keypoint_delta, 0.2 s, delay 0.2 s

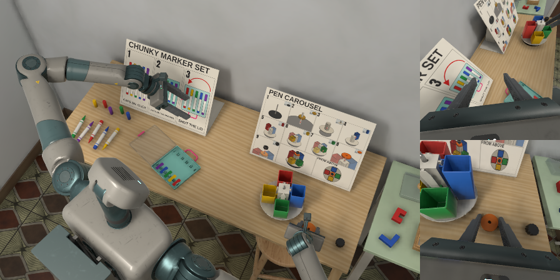R 299 1757 741, 27 77 57, 90 0 -43, 50. L -153 1561 1162, 64 76 4, 7 0 -100, 80. Base. Camera 1775, -3 84 54, 100 4 0

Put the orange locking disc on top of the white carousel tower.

R493451486505500497489500508 B500500500
